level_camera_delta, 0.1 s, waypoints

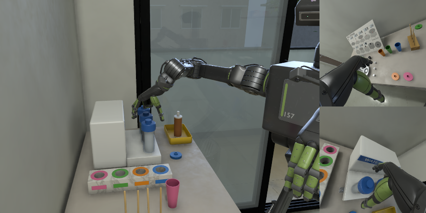R -48 362 951, 1 100 0, -95 0 30, 96, tips 15 -12 123, 24 107 124, 7 106 126, -10 41 63, -21 40 56. L 279 277 415, 0 100 0, 79 0 61, 96, tips 15 12 123, 21 -106 124, 4 -106 125, -13 -107 122, -28 -104 102. Base. Camera 553, 0 32 95, 100 0 0

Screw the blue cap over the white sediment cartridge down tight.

R506472500500489500500t500500500i500500501m500500500r500500502l500500501 L500500500500500500500 B500500500
